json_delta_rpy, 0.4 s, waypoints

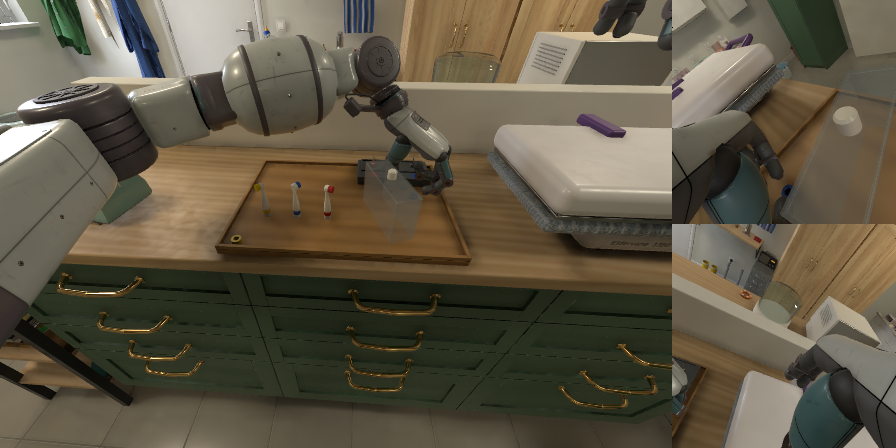R 730 -185 321, 0 0 -100, 100 0 0, 119, tips 21 -14 152, 30 130 154, 6 130 155. L 772 18 26, 1 -3 -100, 10 99 -3, 12, tips 25 -35 133, 26 -81 135, 8 -54 92. Camera 257 27 345, 73 24 -65, 31 -95 0

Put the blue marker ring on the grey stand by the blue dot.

{"right": {"position": {"x": 0.0, "y": -0.3, "z": 0.0}}, "left": {"position": {"x": -1.3, "y": -2.2, "z": -20.7}, "grip": 0.09, "thumb": {"thumb_x": -0.1, "thumb_y": -0.3, "thumb_z": 0.0}, "index": {"index_x": 0.1, "index_y": 0.1, "index_z": 0.0}, "middle": {"middle_x": 0.0, "middle_y": 0.2, "middle_z": 1.3}}}
